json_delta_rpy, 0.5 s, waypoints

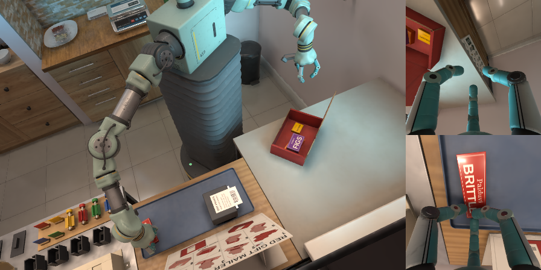R 264 -722 805, 0 -1 -100, 86 52 0, 14, tips 0 -21 141, 5 3 137, -15 11 141. L 444 276 956, 21 0 -98, -86 48 -18, 42, tips 0 29 146, 25 -15 147, -25 -15 147. Base. Camera 672 -642 1802, -44 37 -82, 79 59 -16

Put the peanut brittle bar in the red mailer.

{"right": {"position": {"x": -1.8, "y": 2.7, "z": 15.6}, "rotation": {"roll": 0.4, "pitch": 0.2, "yaw": 0.6}, "grip": 0.46, "thumb": {"thumb_x": 0.0, "thumb_y": -18.7, "thumb_z": 5.0}, "index": {"index_x": 32.5, "index_y": 18.4, "index_z": 10.0}, "middle": {"middle_x": -21.3, "middle_y": 9.2, "middle_z": 5.8}}, "left": {"position": {"x": 0.0, "y": -0.1, "z": 0.0}, "thumb": {"thumb_x": 0.0, "thumb_y": 0.2, "thumb_z": 0.1}, "index": {"index_x": -0.1, "index_y": 0.0, "index_z": 0.0}, "middle": {"middle_x": 0.0, "middle_y": 0.8, "middle_z": -0.8}}}
